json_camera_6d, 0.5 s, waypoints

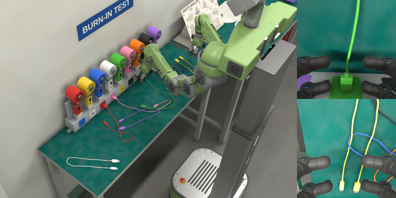R 312 -292 2233, -3 68 73, -62 56 -55, 37, tips 18 -27 130, 18 26 130, -18 26 130, -18 -27 130. L -32 -140 2186, -20 55 81, -61 58 -54, 39, tips 19 27 131, 18 -28 131, -18 -28 131, -18 28 131. Base. Camera 1531, 3 -68 -73
{"right": {"position": [0.312, -0.292, 2.233], "rotation": [0.786, 0.465, -0.406, -0.617, 0.561, -0.552], "gripper": 0.037, "thumb": [0.018, -0.027, 0.130], "index": [0.018, 0.026, 0.130], "middle": [-0.018, 0.026, 0.130], "ring": [-0.018, -0.027, 0.130]}, "left": {"position": [-0.032, -0.140, 2.186], "rotation": [0.767, 0.601, -0.225, -0.611, 0.577, -0.541], "gripper": 0.039, "thumb": [0.019, 0.027, 0.131], "index": [0.018, -0.028, 0.131], "middle": [-0.018, -0.028, 0.131], "ring": [-0.018, 0.028, 0.131]}, "base": [0.000, 0.000, 0.000]}

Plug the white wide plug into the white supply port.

{"right": {"position": [0.312, -0.292, 2.233], "rotation": [0.787, 0.465, -0.407, -0.617, 0.561, -0.552], "gripper": 0.038, "thumb": [0.018, -0.027, 0.130], "index": [0.018, 0.027, 0.131], "middle": [-0.018, 0.027, 0.131], "ring": [-0.018, -0.027, 0.130]}, "left": {"position": [0.027, -0.126, 2.120], "rotation": [0.710, 0.646, -0.281, -0.682, 0.530, -0.504], "gripper": 0.038, "thumb": [0.019, 0.027, 0.130], "index": [0.018, -0.028, 0.131], "middle": [-0.018, -0.028, 0.131], "ring": [-0.018, 0.028, 0.131]}, "base": [0.000, 0.000, 0.000]}
